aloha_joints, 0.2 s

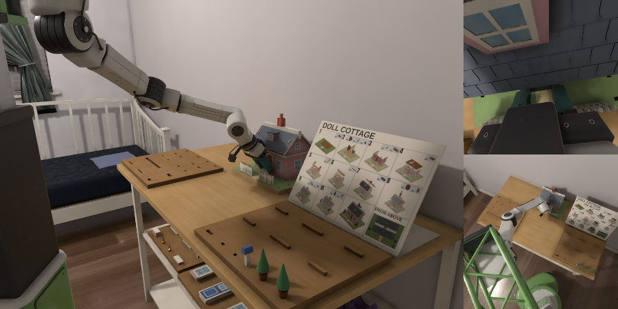R joints 18 58 92 58 -43 -41 -34, 709 -541 856, 31 -48 -82, -84 -54 0, 41. Torso joints 573. Base. Camera -625 -454 1314, 96 3 -29, 2 -100 -3
[0.311, 1.014, 1.603, 1.010, -0.755, -0.722, -0.599, 0.43, 0.573, 0.000, 0.000, 0.000]

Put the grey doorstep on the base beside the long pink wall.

[0.319, 1.005, 1.599, 0.987, -0.755, -0.706, -0.590, 0.33, 0.573, 0.000, 0.000, 0.000]
